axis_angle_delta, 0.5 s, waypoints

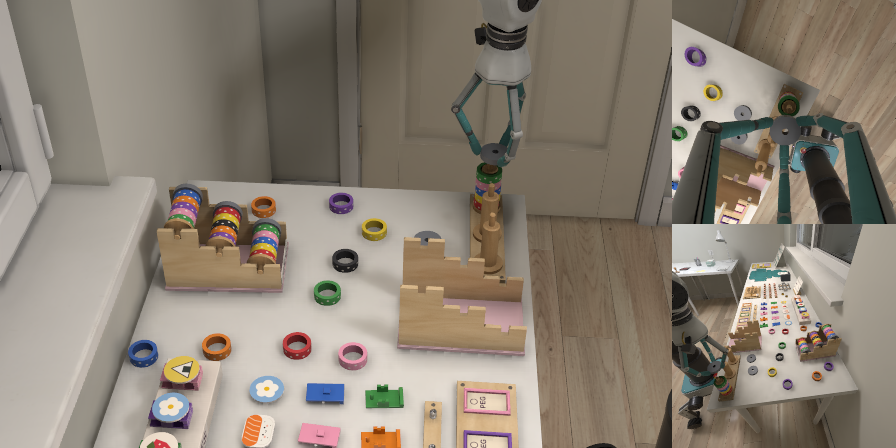R 274 -388 154, 1 0 -100, -94 34 -1, 39, tips 0 -24 198, 23 13 199, -24 14 199. Base. Camera 712 891 1115, -10 -76 -64, -99 15 -2

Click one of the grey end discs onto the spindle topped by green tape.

position: -1.2 0.6 -1.4; rotation: 0.75 0.47 -0.48 0.8; gripper: 2.4; thumb: 0.0 1.8 -0.6; index: -2.6 -1.2 -0.9; middle: 2.6 -1.6 -0.9
base: 0.0 0.0 0.0
